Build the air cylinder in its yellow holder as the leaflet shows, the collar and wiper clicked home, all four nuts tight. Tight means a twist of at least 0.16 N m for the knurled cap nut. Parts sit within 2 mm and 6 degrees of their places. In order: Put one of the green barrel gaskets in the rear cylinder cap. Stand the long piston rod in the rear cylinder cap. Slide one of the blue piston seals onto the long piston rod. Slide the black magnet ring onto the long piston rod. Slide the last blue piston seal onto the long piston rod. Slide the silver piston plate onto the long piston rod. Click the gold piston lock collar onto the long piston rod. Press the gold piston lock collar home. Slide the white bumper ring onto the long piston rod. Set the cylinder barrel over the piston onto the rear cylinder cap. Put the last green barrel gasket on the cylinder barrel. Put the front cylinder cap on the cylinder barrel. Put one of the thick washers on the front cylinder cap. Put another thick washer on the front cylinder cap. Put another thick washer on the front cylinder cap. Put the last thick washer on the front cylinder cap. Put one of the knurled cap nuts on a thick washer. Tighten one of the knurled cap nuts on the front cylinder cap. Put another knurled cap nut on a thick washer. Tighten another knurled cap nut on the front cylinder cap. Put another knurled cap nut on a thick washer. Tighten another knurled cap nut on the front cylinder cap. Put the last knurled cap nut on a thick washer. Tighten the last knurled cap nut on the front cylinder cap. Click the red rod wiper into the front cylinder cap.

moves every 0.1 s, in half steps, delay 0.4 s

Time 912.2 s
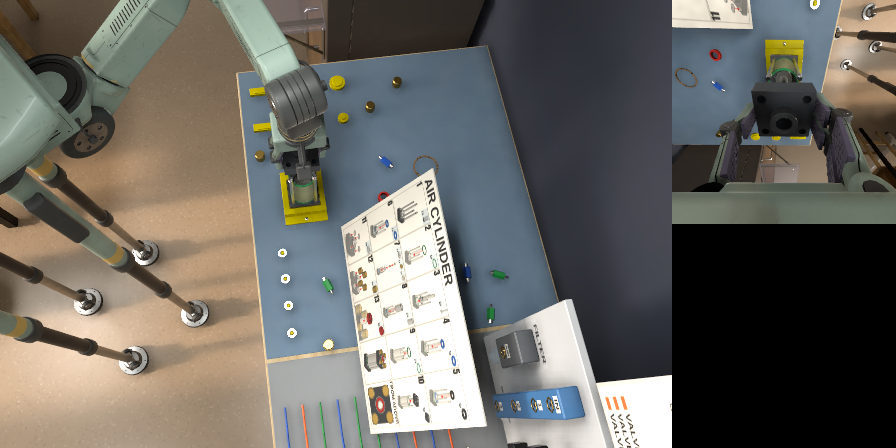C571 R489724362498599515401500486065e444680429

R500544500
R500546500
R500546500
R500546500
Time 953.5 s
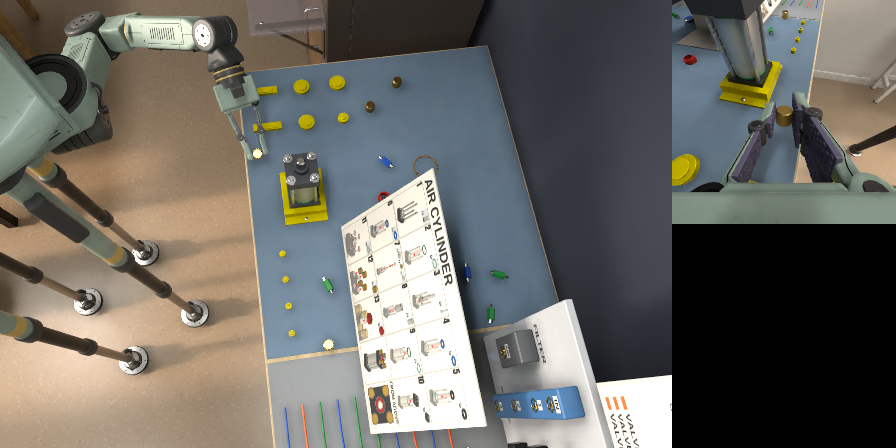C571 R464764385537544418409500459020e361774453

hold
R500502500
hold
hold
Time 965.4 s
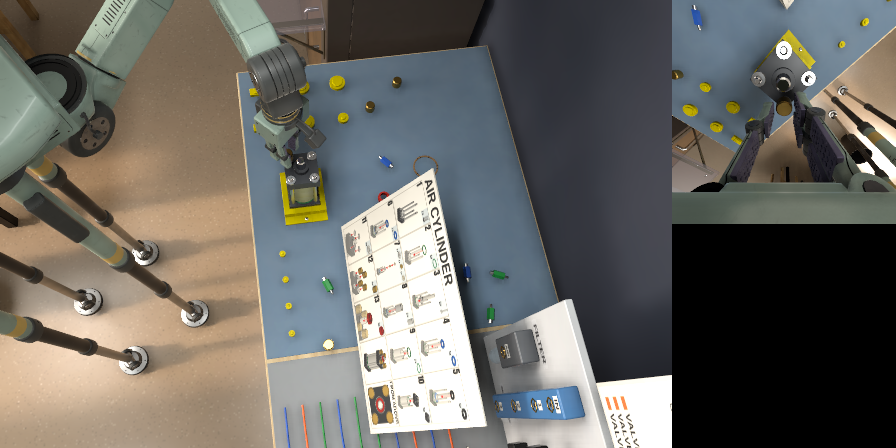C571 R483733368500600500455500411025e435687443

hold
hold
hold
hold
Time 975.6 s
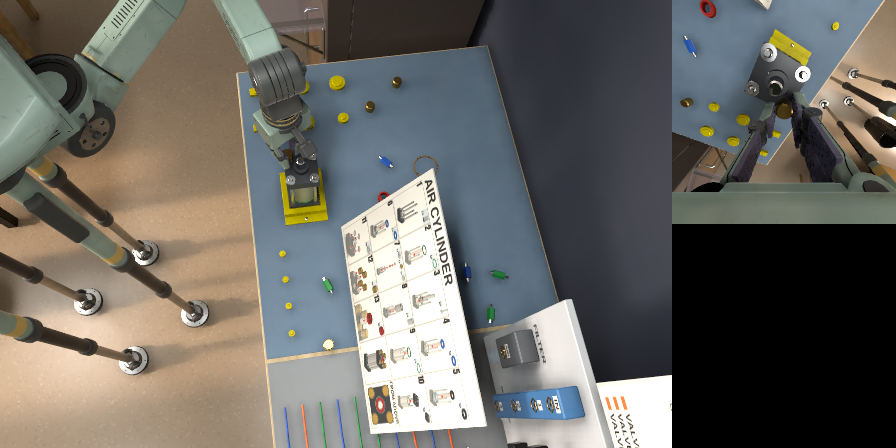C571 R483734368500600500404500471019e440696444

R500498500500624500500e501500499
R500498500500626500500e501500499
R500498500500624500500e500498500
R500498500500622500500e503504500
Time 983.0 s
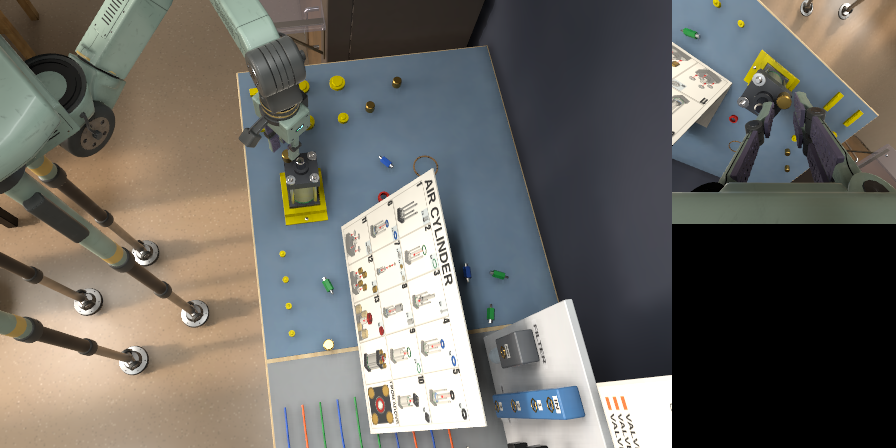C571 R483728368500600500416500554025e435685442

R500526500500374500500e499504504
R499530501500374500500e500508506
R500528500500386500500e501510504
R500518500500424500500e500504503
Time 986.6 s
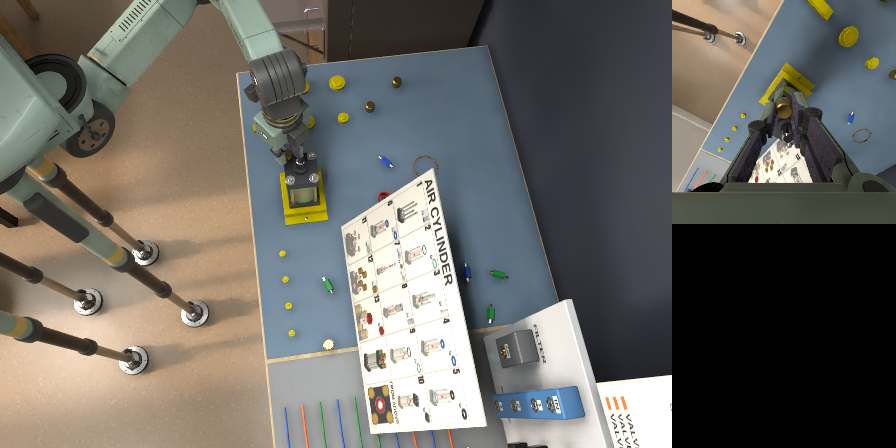C571 R483734368500600500571500570022e442700444

hold
R500474500
R503452503500496500510
R514456517500476500500
R530476532500454500500
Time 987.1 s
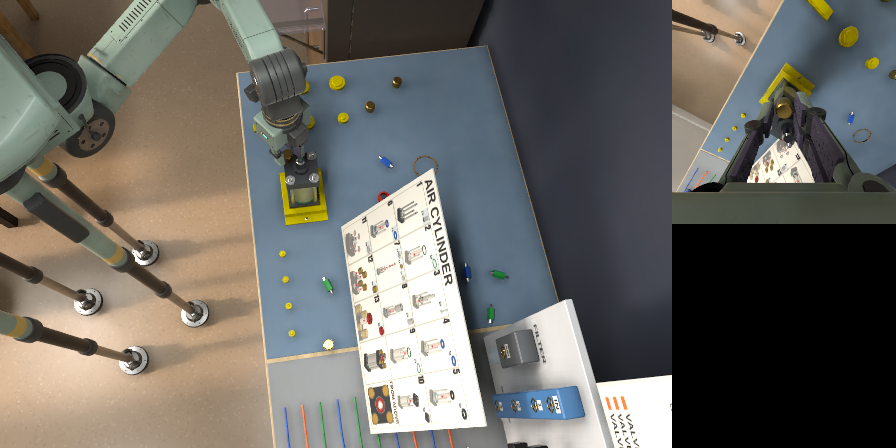C571 R483734368500600500571500570026e442700444

R544506549500432500500e473478513
R551530556500418500500
R554544562501410499500
R557546562501410499500
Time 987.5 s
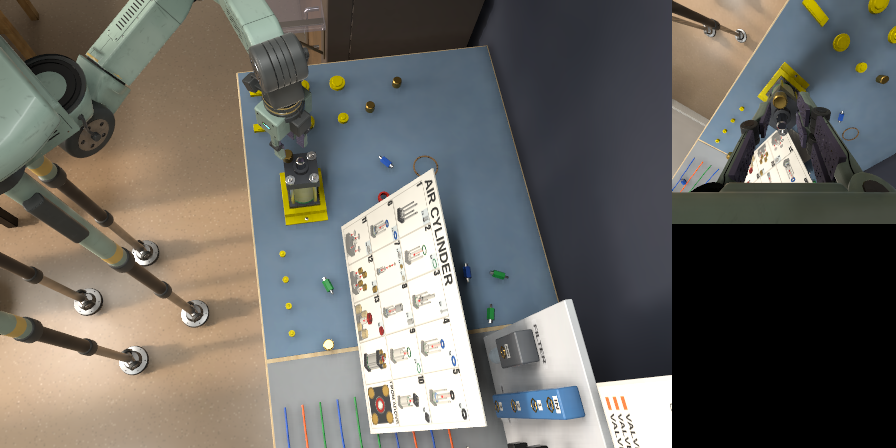C571 R487726373499600500554500584036e440695444

R555542561500414497500
R557544562499410499500
R554544562500412500500
R554544562501412499500
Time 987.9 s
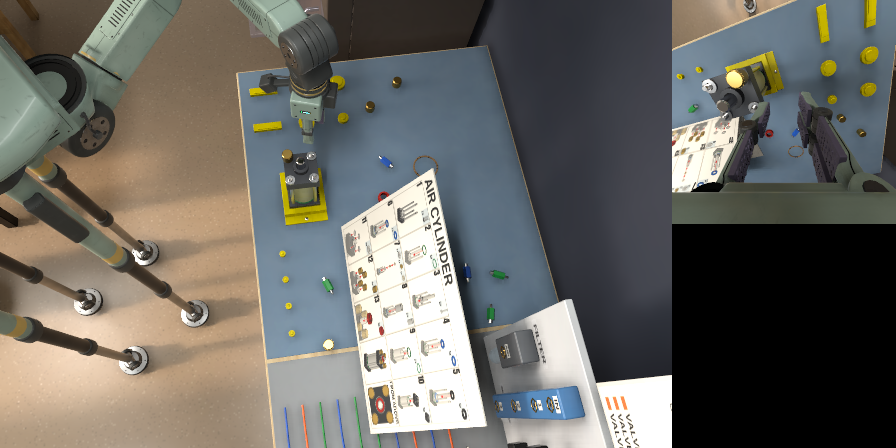C571 R497734384499600500501500600036e436694447

R555542561501412499500
R554542559501412499500
R557546562501410499500
R555544561501412499500
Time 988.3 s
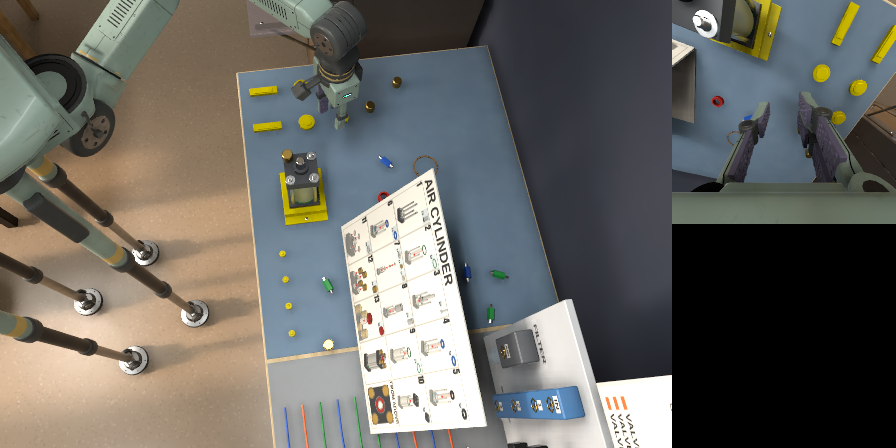C571 R509744398500600500434500576036e435695448

R554542559500416500500
R546538551500426497500
R531538537500446497500
R518534518501472499500
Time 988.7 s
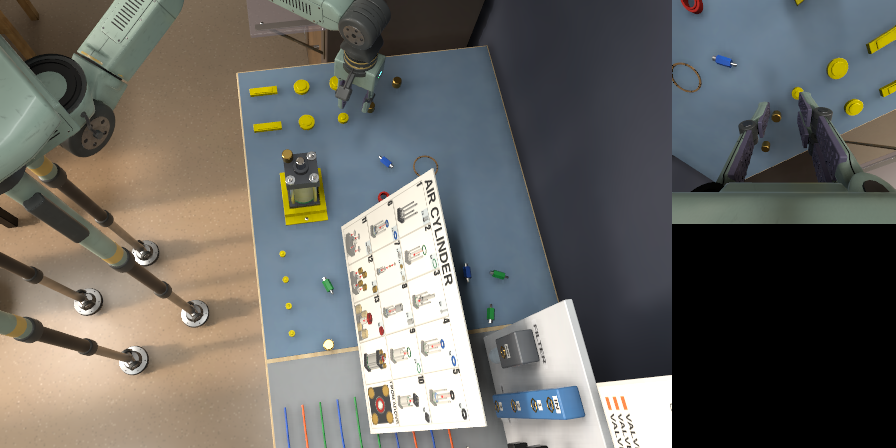C571 R520753410499600500404499528036e438697447

R509522506501490499500
hold
hold
R499498499500500500500
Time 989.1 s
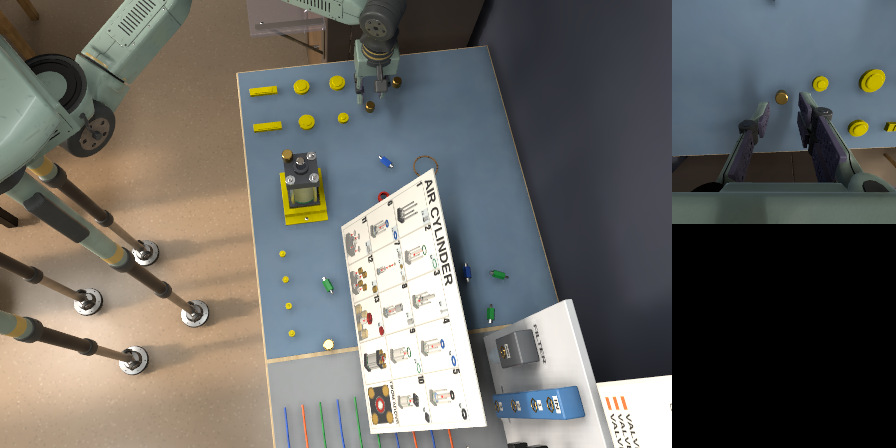C571 R527761418500600500401500488036e441701446

R500504500
R500522500
R499542501
R499550501
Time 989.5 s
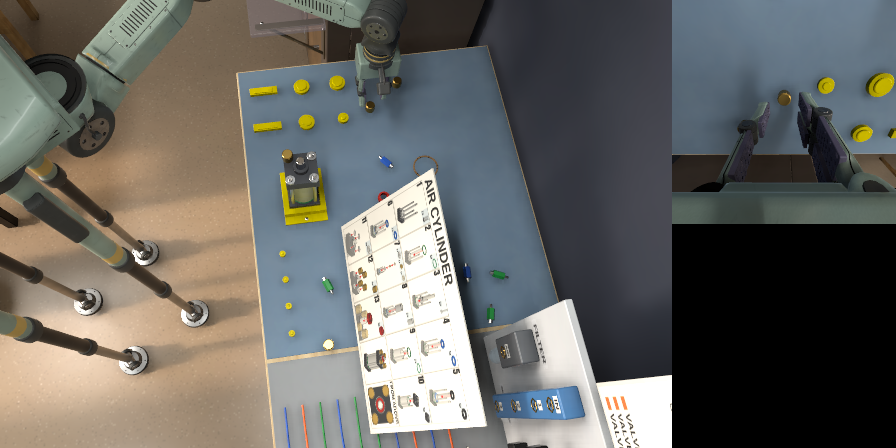C571 R527761418500600500401500487036e441701446

R500542500500500500475
R500526500
R500510500
R500502500
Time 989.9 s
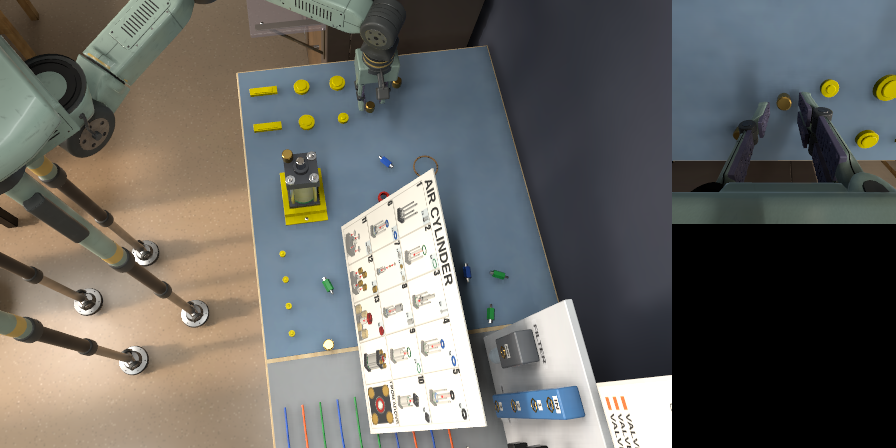C571 R527768418500600500401500487036e441705447

hold
hold
R500490500
R497474497500496500500
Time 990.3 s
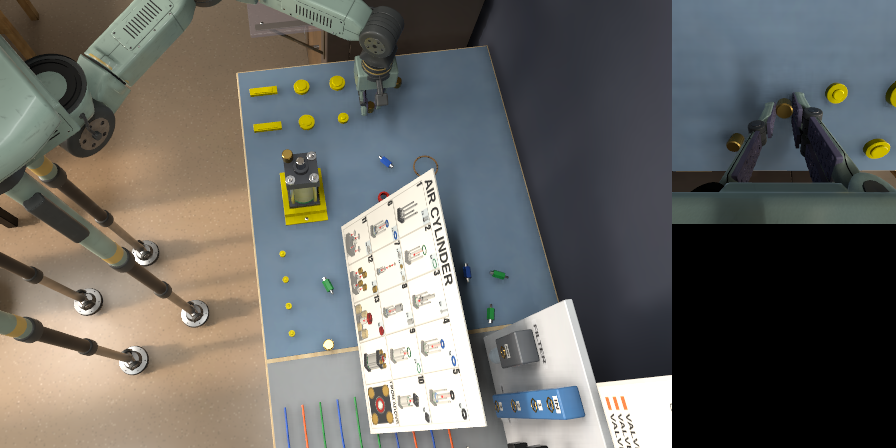C571 R527772418500600500401500487020e441706447

R489452480500476500500
R476436459500452500500
R464430439500430500500
R457432429499414501500e487456493
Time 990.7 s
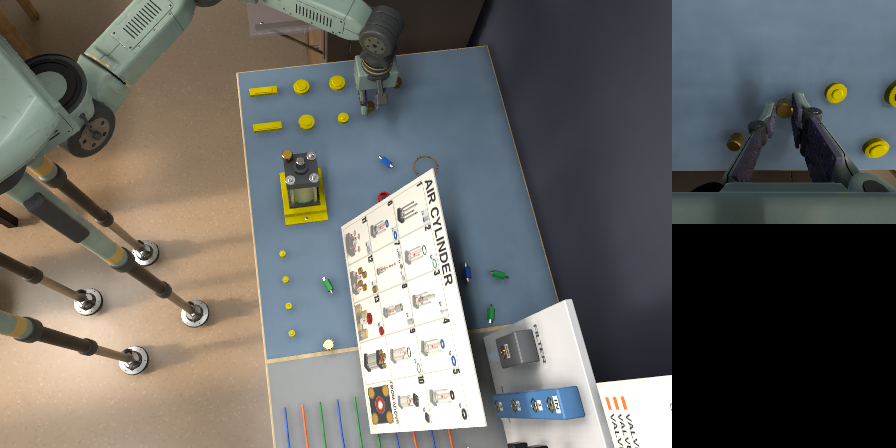C571 R526768418500600500401500484019e441705447

R453432422499406501500e493470493
R454434424499406501500e497478492
R454432421499406501500e503484489
R453430420499406501500e506482486
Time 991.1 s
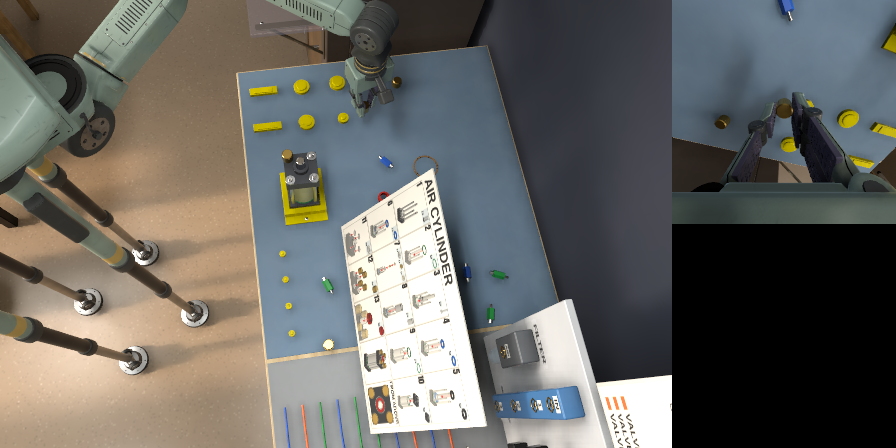C571 R520756407501600500418501442019e438695446

R452432421499404501500e510482482
R452434421500404503500e507470476
R453438422500406503500e510470473
R449440421499404501500e513476473
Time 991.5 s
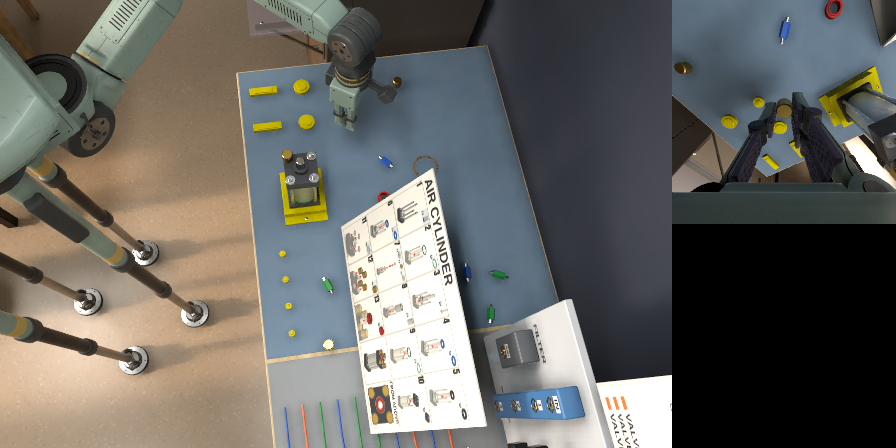C571 R509740388501600500481500402019e438691444

R446450421499402501500e515486476
R443462427499404501500e514486474
R439484431499408501500e515496482
R439506442501418501500e510498487
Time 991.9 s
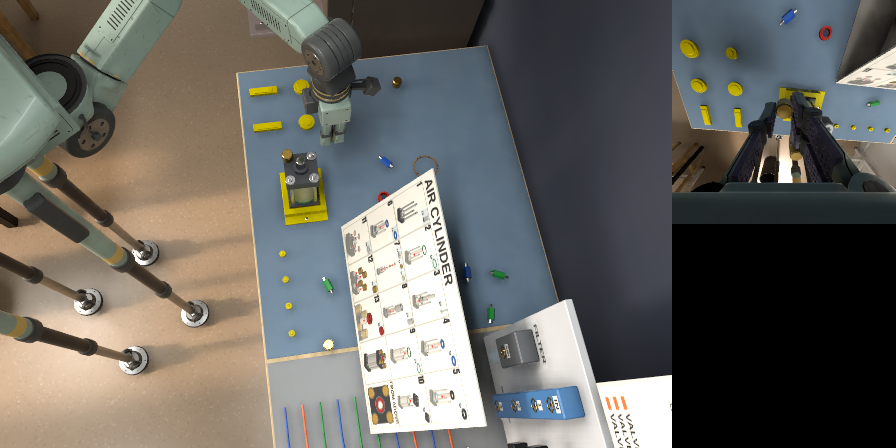C571 R500728374500600500539500408019e440685439

R452522458500438503500e511508494
R472526478499464501500e514524503
R487520490e513524504
R497508497500496500500e507512501
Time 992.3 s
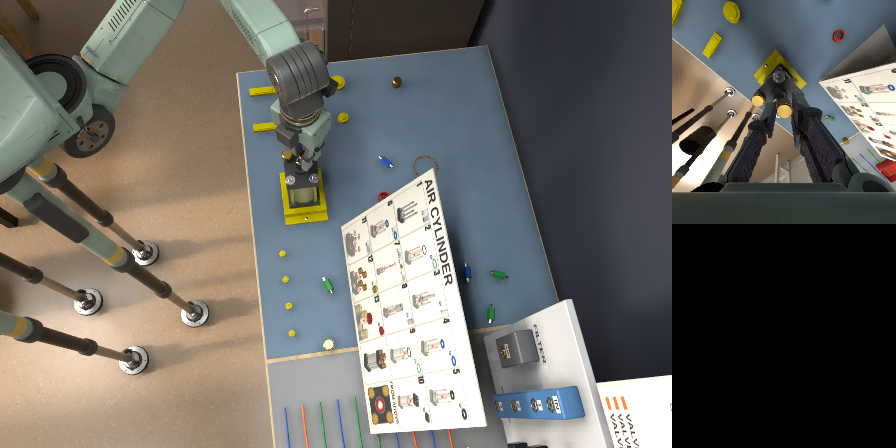C571 R486725358500600501590500456019e442683435

Re501502499
hold
hold
R501502501
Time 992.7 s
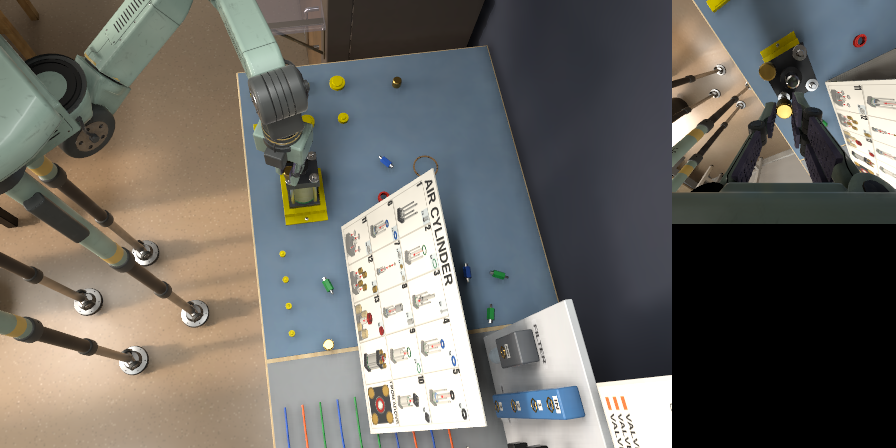C571 R484728356500600500594500466019e444687435

R501508501
R500514503
R499520501
R500522500
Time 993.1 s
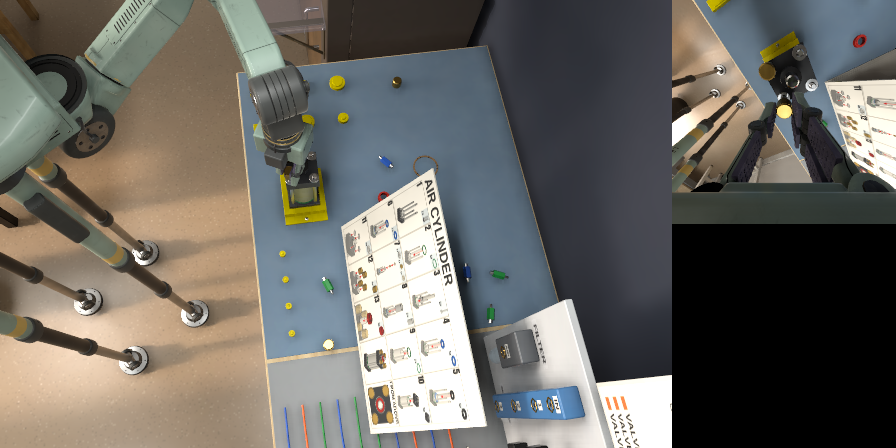C571 R484728356500600500594500466019e444687435

R501522499
R500514500
hold
hold
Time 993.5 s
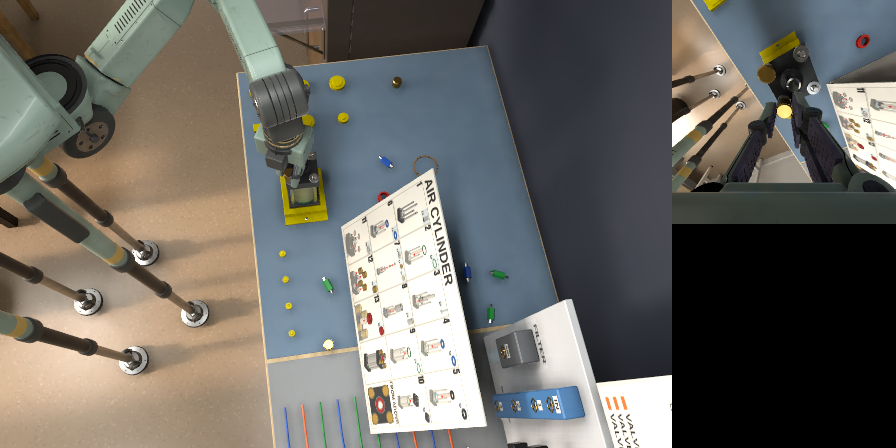C571 R484732357500600500594500466019e444688436

R500502500500550500500
R500502500500600500500
R500502500500622500500
R500502500500622500500e514528500
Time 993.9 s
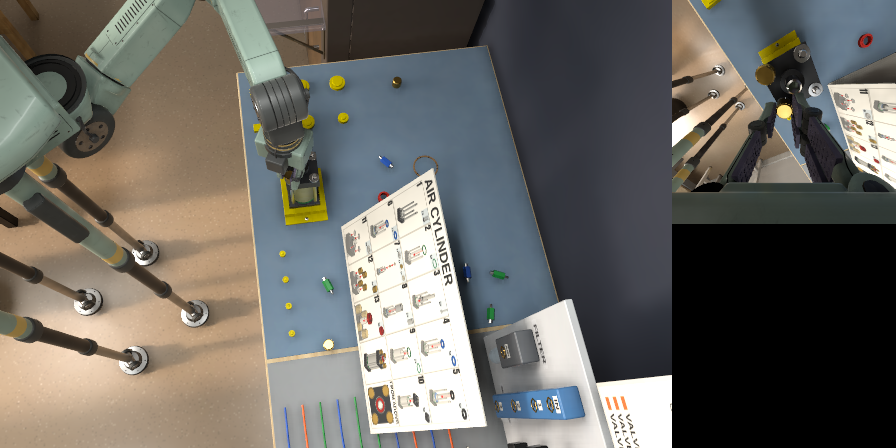C571 R484733357500600500593500464019e444689436

R500502500500626500500e506512500
R500502500500626500500e503506500
R500502500500624500500e499498501
R500502500500628500500e503504500
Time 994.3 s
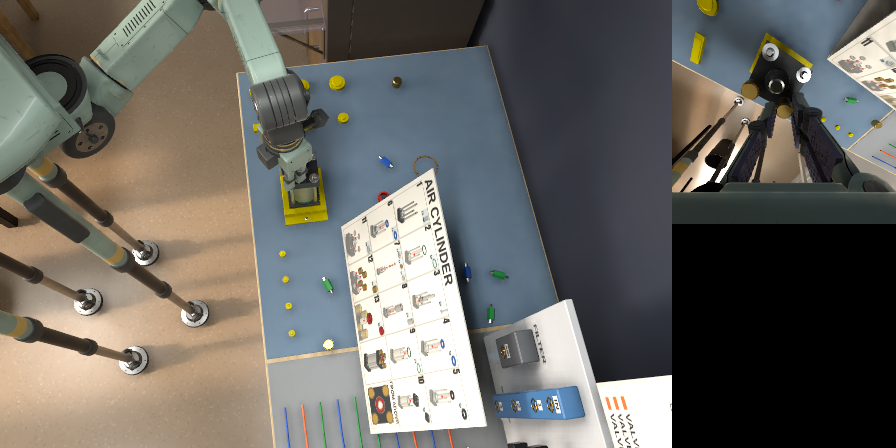C571 R484733357500600500544500410019e448696436

R500502500500624500500e499498501
R500502500500624500500e500502500
R500502500500624500500e500500500
R500502500500628500500e500500500
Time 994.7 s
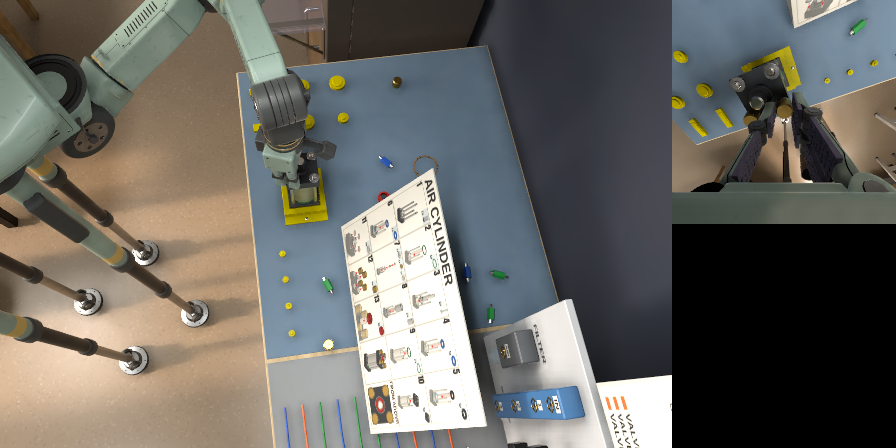C571 R484733357500600500456500410019e448697436

R500502500500626500500e501502499
R500502500500616500500e497494500
R500502500500576500500e494488500
R500502500500530500515
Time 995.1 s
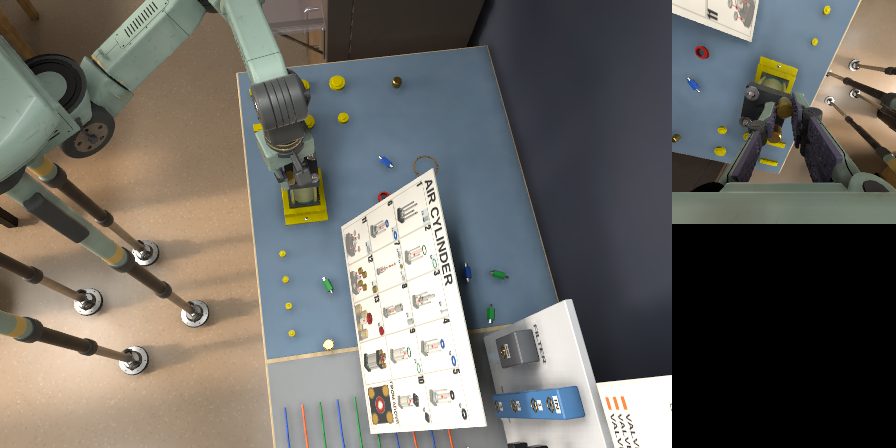C571 R484733357500600500402500479019e448696436

R499502501500506500505
hold
hold
R500496500500490500500
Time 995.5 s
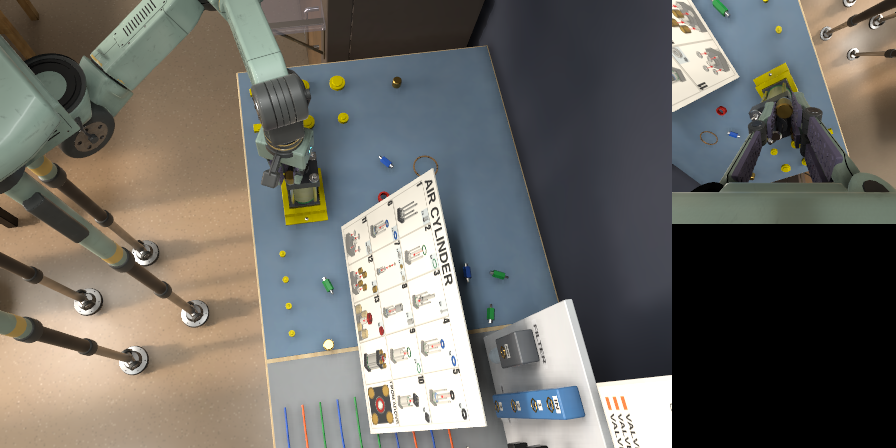C571 R484733357500600500406500534020e448695436

R501478499500450500500
R500460500500404500500
R500468500500380500500e475444492
R500488500501376501500e484468496
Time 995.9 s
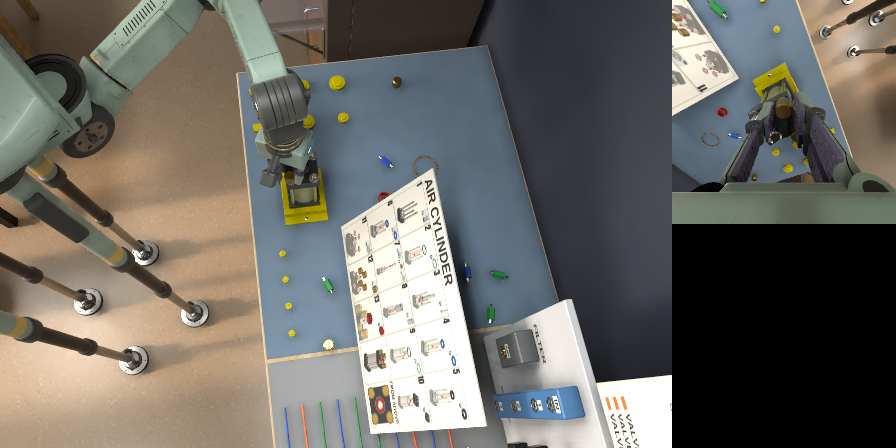C571 R484733357500600500405500532025e448695436

R501500501499376501500e496492499
R500500500500376500500e497496500
R500500500500378500500e497498500
R500500500500374500500e501502499
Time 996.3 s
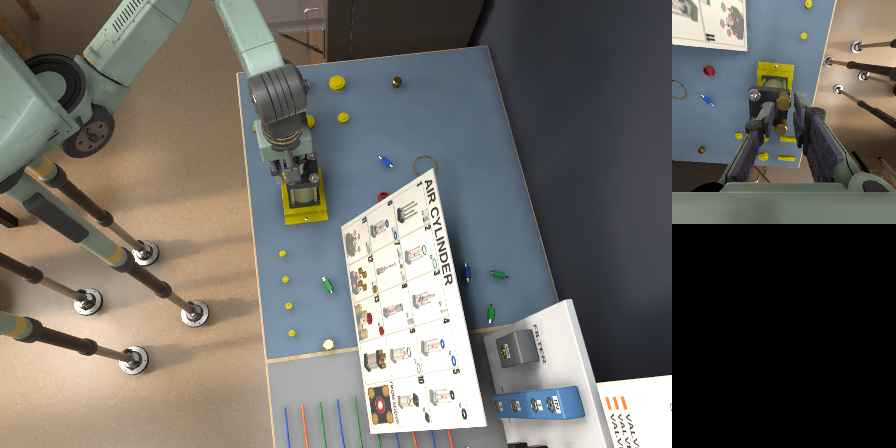C571 R484728357500600500410500457025e443685435

R500500500500376500500e503504500
R500502500500374500500e500498500
R500512500500376500500e499500501
R500522500500376500500e500504503
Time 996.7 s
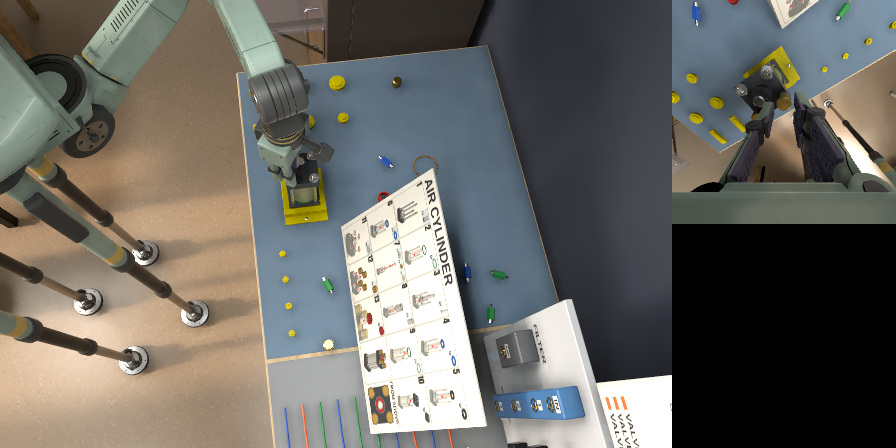C571 R484728357500600500477500403025e443685435

R500528500500376500500e501508504
R500526500500384500500e509520506
R500516500499426501500e510522504
R500506500499472501488e506514503
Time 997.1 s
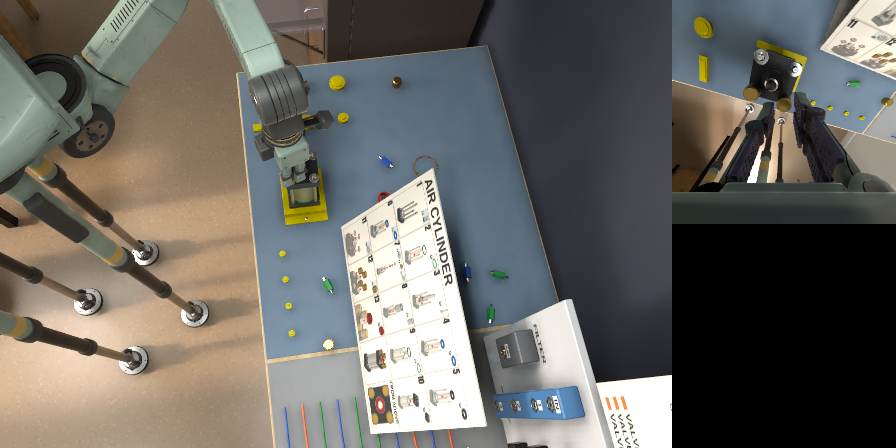C571 R484730357500600500562500422025e443685435

R500500500500500500500
R500498500500508500500
hold
hold
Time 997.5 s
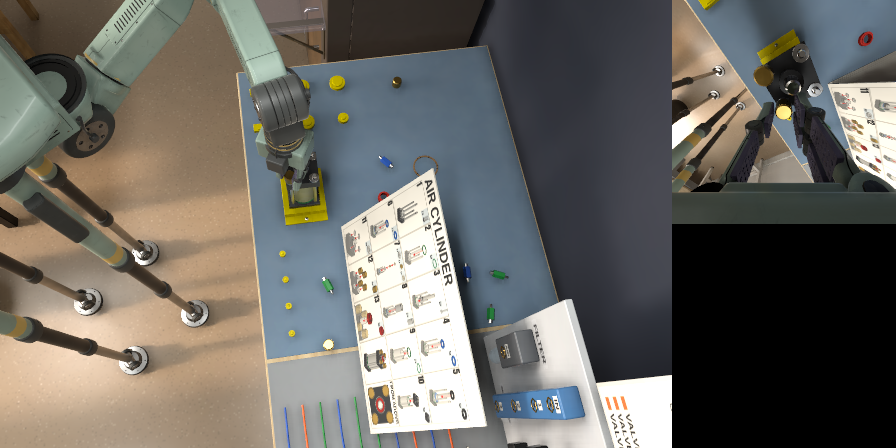C571 R484734357500600499594500467024e444689436

R500498500501550499500
R500498500501600499500
R500498500500620500500
R500498500500620500500e513524499
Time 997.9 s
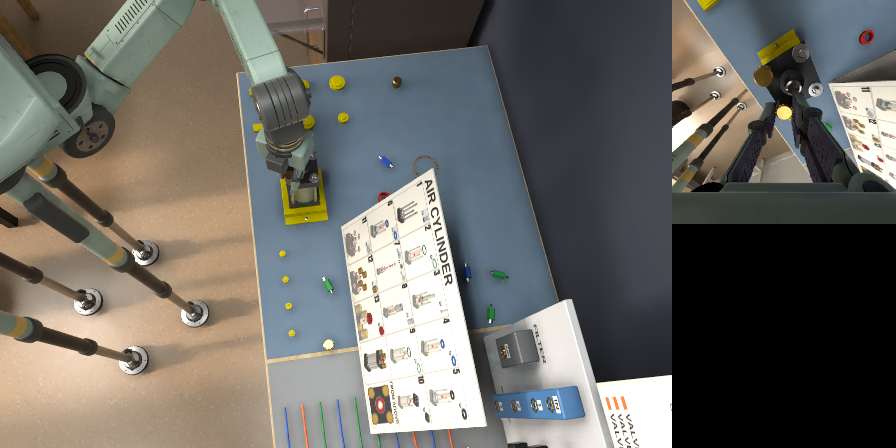C571 R484734357500600500593500463020e444689436

R500498500500624500500e504510501
R500498500500626500500e501504501
R500498500500624500500e499498501
R500498500500622500500e500500500
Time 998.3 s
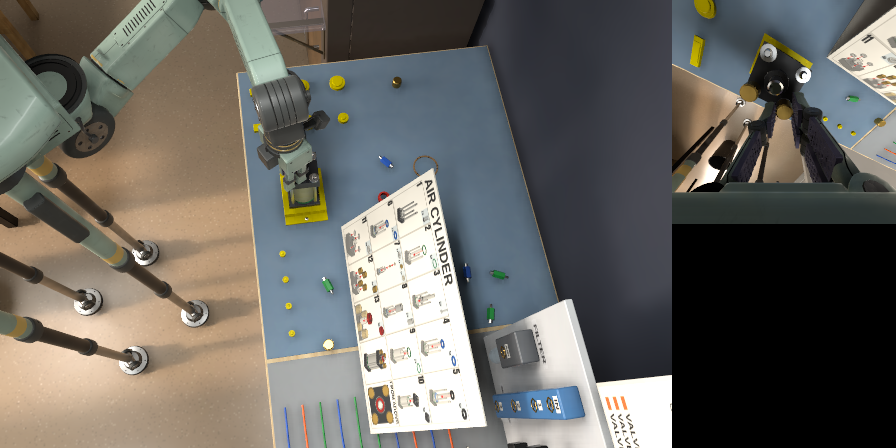C571 R484734357500600500541500409020e448696436

R500498500500622500500e497494500
R500498500500622500500e500500500
R500498500500622500500e499500501
R500498500500622500500e497494500
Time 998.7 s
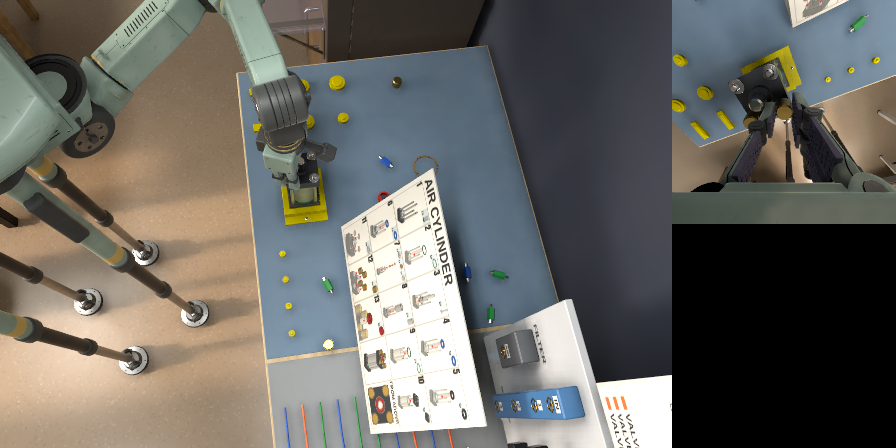C571 R484734357500600500444500417019e448696436

R499498501500624500500e500500500
R499498501500622500500e499498501
R500498500500624500500e501502499
R500498500500616500500e499494499
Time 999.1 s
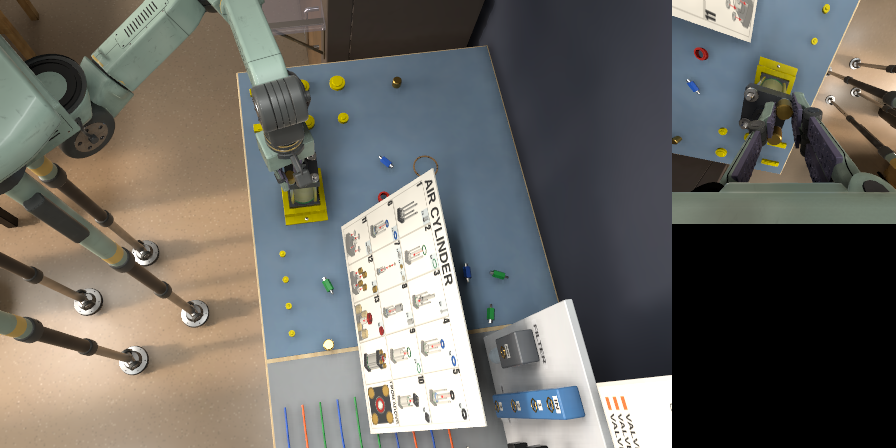C571 R484734356500600500402500480019e448696436

R500498500500576500500
R500498500500528500515
R500498500500504500505
hold
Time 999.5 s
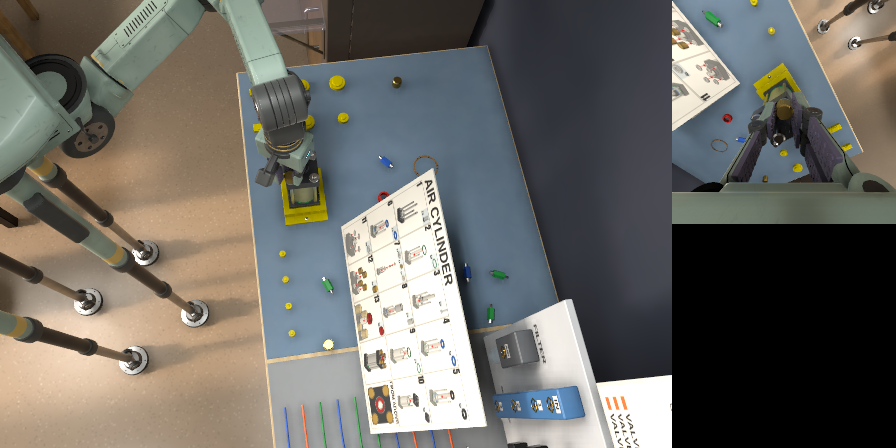C571 R484734356500600500422500562020e448696436

hold
R500498500500492500500
R500488500500450500500
R500478500500406500500
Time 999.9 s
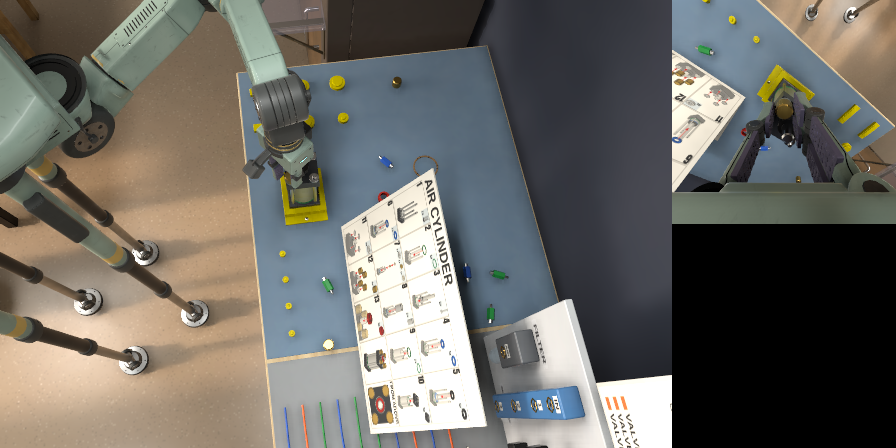C571 R484734357500600499430500571025e448696436

R500474500501382501500e473444493
R500474503501376501500e480460494
R501484501500376500500e492484497
R500494500500376500500e497494500
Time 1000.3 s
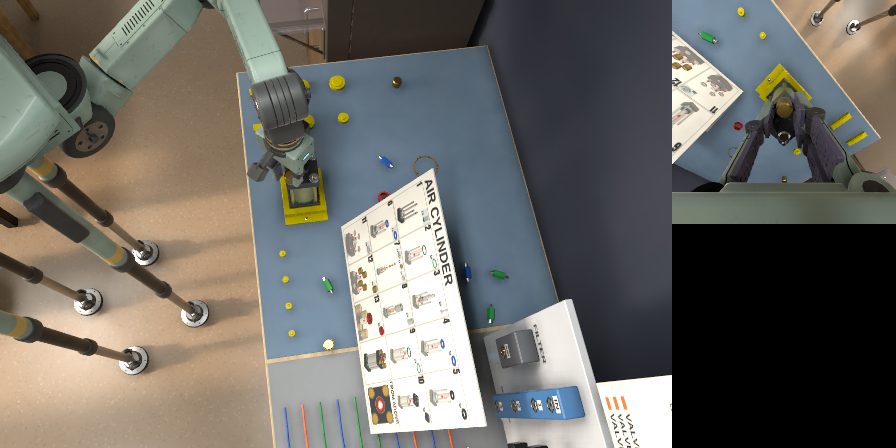C571 R484731356500600500406500533025e446691436

R500500500500374500500e497496500
R500500500500374500500e501502501
R500500500500374500500e503506500
R500500500500374500500e499498499
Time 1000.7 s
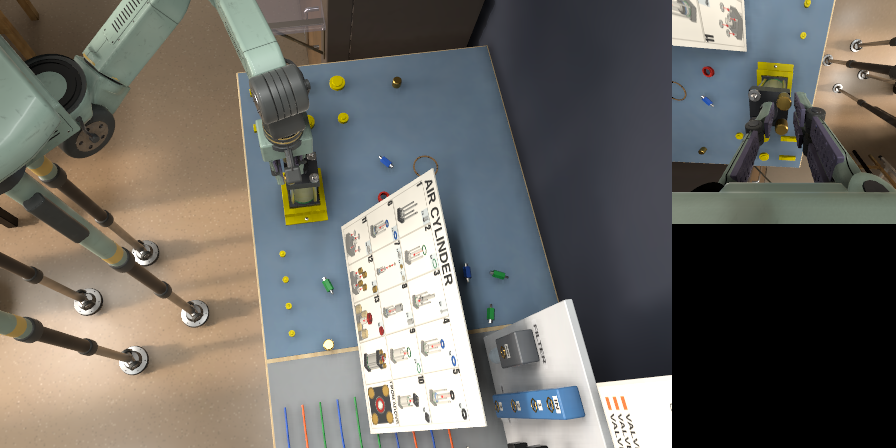C571 R484728357500600500415500447025e443685435

R500500500500378500500e499496499
R500500500500378500500e493488499
R500512500500374500500e499498501
R500522500500376500500e503510503
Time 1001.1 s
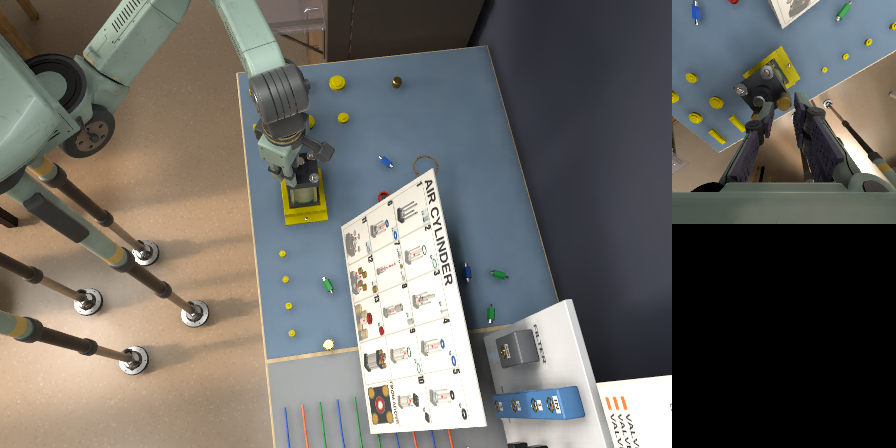C571 R484728357500600500478500402025e443685435

R500528500500376500500e504512504
R500526500499386501500e506516506
R500516500499426501500e504512504
R500506500500472500488e503506500
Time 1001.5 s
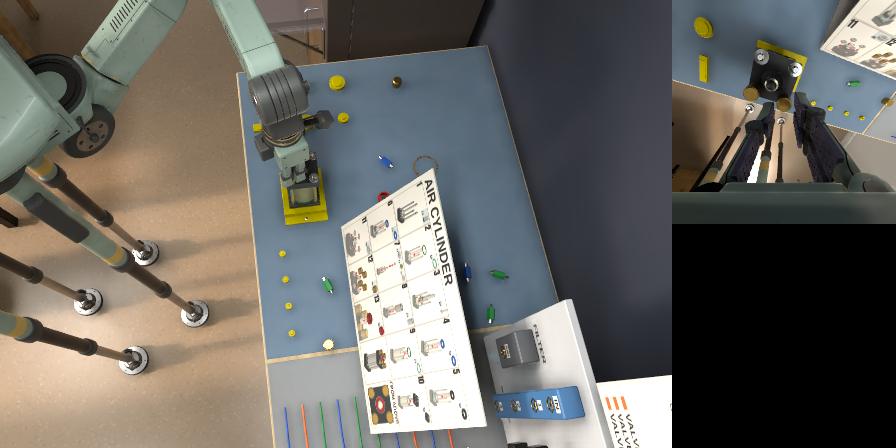C571 R484730357500600500563500422025e443685435

R500500500500500500500
R500500500500508500500
hold
hold
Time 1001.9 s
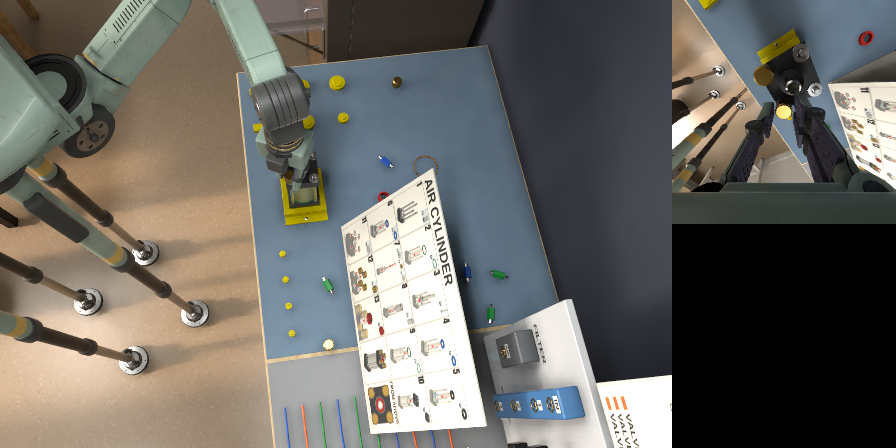C571 R484734357500600500594500466022e443687436

R500500500500500500492
hold
hold
R500500500500550500500
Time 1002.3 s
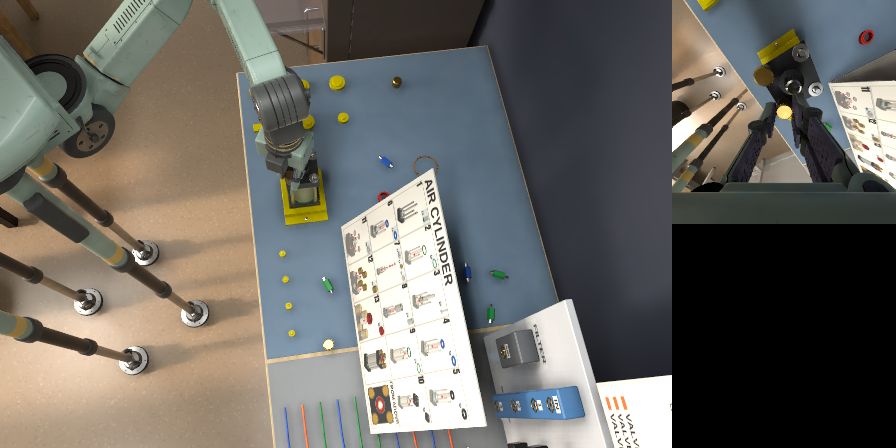C571 R484734357500600500593500463019e444688436

R500500500500600500500
R500500500500620500500e530552498
R500500500500622500500e518534498
R500500500500624500500e510518499
R500500500499622499500e499500501
R500500500499622499500e500502500
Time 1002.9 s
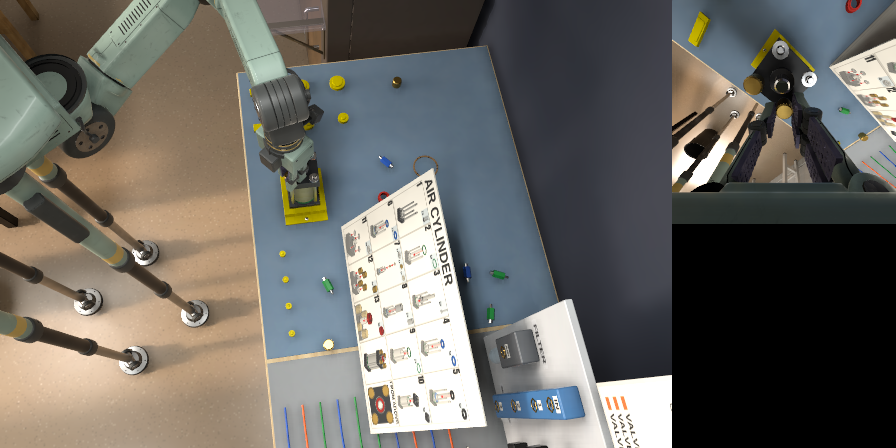C571 R484734357500600500550500413019e447695436

R500500500500622500500e499498501
R500500500500624500500e500498500
R500500500500624500500e500500500
R500500500500626500500e499500501
